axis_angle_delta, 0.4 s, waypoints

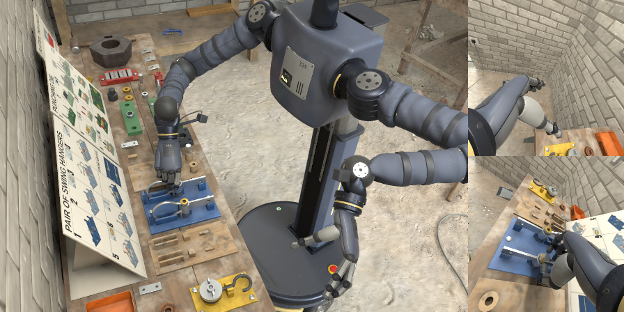R 502 -39 59, 0 -2 -100, 44 90 -1, 15, tips 17 26 106, 17 68 108, 7 43 69, -10 40 61, -21 40 55. L 448 482 247, 78 -13 -61, -4 -99 15, 96, tips 15 12 123, 21 -106 124, 4 -106 125, -13 -107 122, -28 -104 102. Base. Camera 864 797 1025, -41 -60 -69, -84 54 3

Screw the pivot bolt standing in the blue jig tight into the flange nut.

right position: 0.0 0.3 0.0; rotation: 0.01 0.01 1.00 50.7; gripper: 1.5; thumb: 0.1 0.0 0.0; index: 0.0 0.0 -0.1; middle: 0.0 0.0 0.5; ring: 0.0 0.0 0.2; little: 0.1 -0.1 0.5
left position: 0.0 0.1 0.0
base: 0.0 0.0 0.0
